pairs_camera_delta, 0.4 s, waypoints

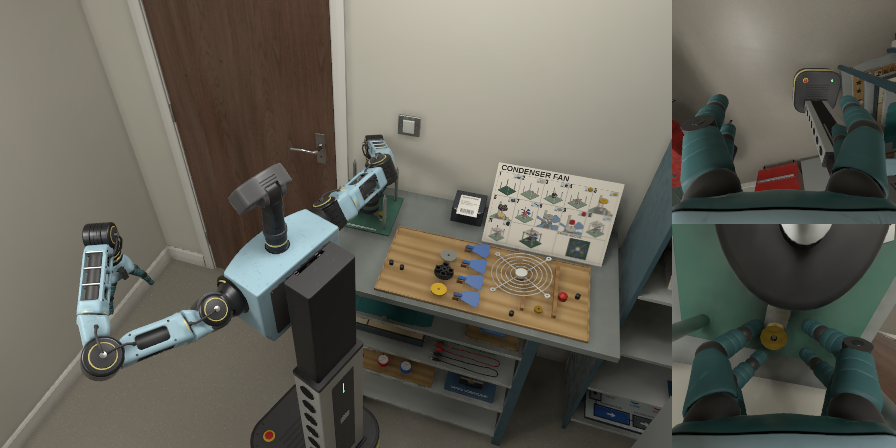R 148 -133 2199, 1 81 59, -100 -5 7, 38, tips 18 -29 131, 19 26 131, -19 26 131, -19 -26 131. L -582 190 1495, 3 73 68, 64 -54 55, 112, tips 19 66 131, 19 -66 131, -19 -66 131, -19 66 131. Base. Camera 1457, -4 -73 -69

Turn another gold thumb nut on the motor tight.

R: position x=+25 y=-10 z=+6 rotation rx=+3.8 ry=+1.9 rz=-2.1 grip=-3 thumb thumb_x=+0 thumb_y=+3 thumb_z=+0 index index_x=+0 index_y=+0 index_z=+1 middle middle_x=+0 middle_y=+0 middle_z=+0 ring ring_x=+0 ring_y=+0 ring_z=+0 | L: position x=-1 y=+1 z=+0 rotation rx=+0.1 ry=+0.1 rz=-0.1 ring ring_x=+0 ring_y=+0 ring_z=+0 | base forward=+0 left=+0 turn_left=+0.0
